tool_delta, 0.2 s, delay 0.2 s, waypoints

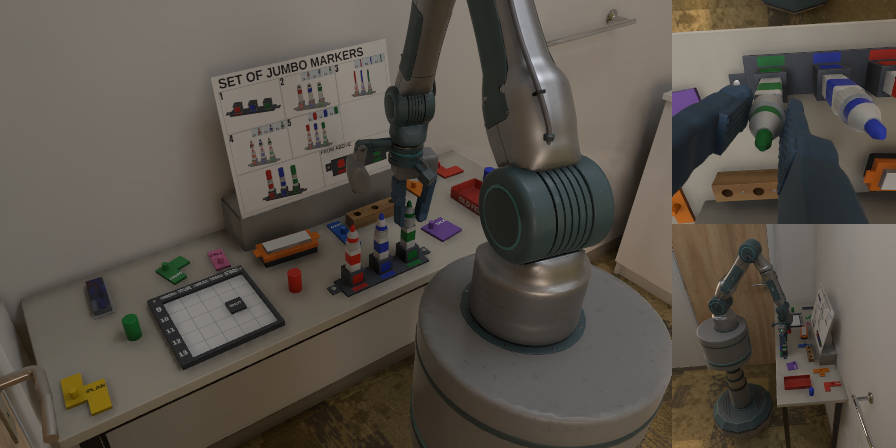R 123 675 993, -1 100 -2, -98 -1 -21, 27. Base. Camera 784, -1 57 82, 100 2 0

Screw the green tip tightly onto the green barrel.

R490495500499498605493 B500499500
